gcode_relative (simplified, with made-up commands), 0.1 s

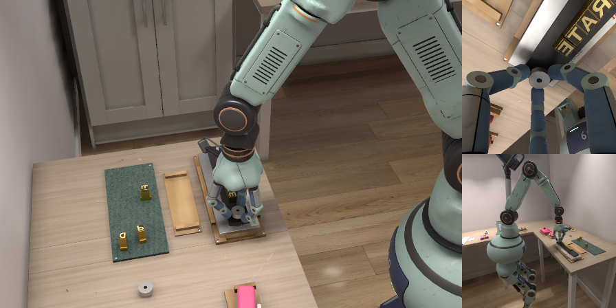R 369 -57 60, 0 0 -100, -93 -36 0, 26, tips 0 -21 146, 18 11 147, -19 9 147. Base. Camera 320 775 922, 6 -76 -65, -100 -7 0

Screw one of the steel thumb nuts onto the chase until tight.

G91 G1 X0.4 Y0.3 Z-0.1 A0.0 B0.0 C12.6 S27.9
